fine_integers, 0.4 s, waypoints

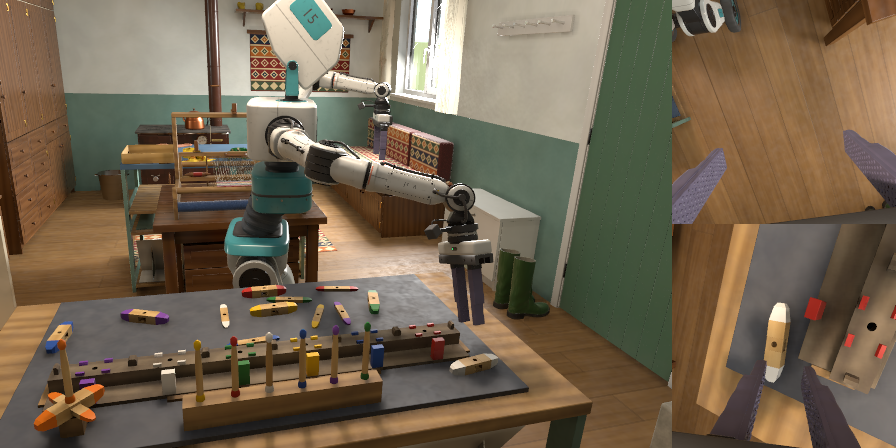R 448 -709 109, 10 -32 -94, -29 89 -34, 39. L 440 419 259, 0 0 -100, 0 100 0, 128. Base. Camera 46 -1655 630, 10 95 -31, 99 -10 3
44779,-70919,10884,-4770,30081,-5276,3871,43992,41907,25882,-15,31405,-9,12800,0,0,0

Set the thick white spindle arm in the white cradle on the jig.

45057,-75671,7212,-5093,29754,-5714,3871,44003,41903,25879,-15,31411,1,12800,-20,0,0
